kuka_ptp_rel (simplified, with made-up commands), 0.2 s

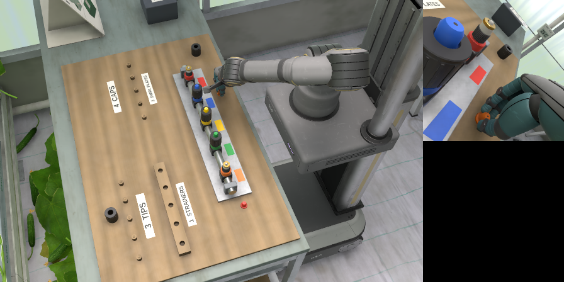R joints 101 -46 89 143 17 34 71, 310 -131 29, 0 0 -100, -9 -100 0, 8, tips 13 25 105, 20 46 106, 6 45 106. Torso joints 511. Base. Camera 626 767 1135, -17 -54 -82, -95 30 0

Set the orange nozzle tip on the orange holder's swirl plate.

PTP_REL {A1 -5.68, A2 -0.81, A3 -6.35, A4 -1.49, A5 -1.44, A6 5.91, A7 -0.33}
GRIP(0.0)
SET_thumb({thumb_x 0.9, thumb_y 8.1, thumb_z -2.4})
SET_middle({middle_x -0.5, middle_y -3.2, middle_z -1.4})
